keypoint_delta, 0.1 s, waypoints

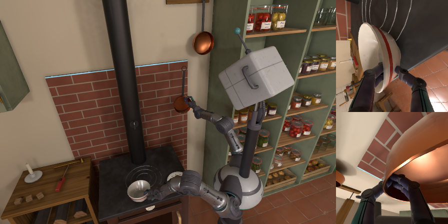R 114 572 1262, -46 -37 81, -70 71 -7, 0, tips 0 -5 96, 8 2 96, -8 6 96. L -161 933 721, -56 71 43, 56 71 -43, 3, tips 0 9 95, 8 -4 97, -8 -5 96. Camera 1838, -2 48 88, 100 4 0

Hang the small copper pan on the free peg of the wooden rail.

R500499501502498500502498500t500524482i500491496m500474481 L500503499497495502502501498t500485493i500520486m500513492
